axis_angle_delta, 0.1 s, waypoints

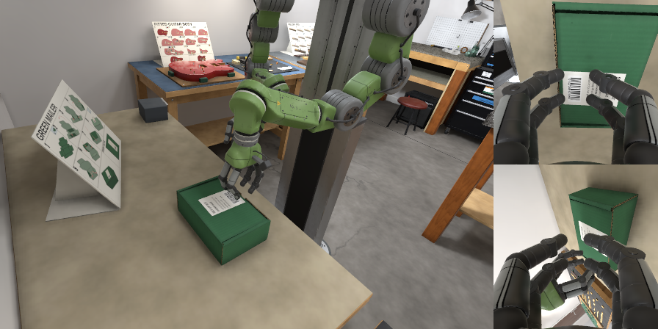R 377 -24 187, 84 18 -52, -55 19 -82, 19, tips 19 -17 146, 18 18 147, -18 18 146, -18 -18 147. L 458 98 134, 0 0 -100, 100 -9 0, 30, tips 19 24 146, 18 -22 147, -18 -22 147, -18 23 146. Base. Camera 886 510 611, -61 -57 -56, -72 68 9

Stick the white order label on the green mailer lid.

right position: 0.1 0.0 -0.1; rotation: -0.16 0.07 0.98 0.2; gripper: 2.0; thumb: 0.0 0.0 0.0; index: 0.0 0.0 -0.1; middle: 0.0 0.0 0.1; ring: 0.0 0.0 0.0
left position: 1.3 4.7 3.0; rotation: 0.52 -0.06 0.85 0.8; gripper: 3.3; thumb: 0.0 0.2 0.0; index: 0.0 -0.3 0.0; middle: 0.0 -0.3 0.0; ring: 0.0 0.1 0.0
base: 0.0 0.0 0.0
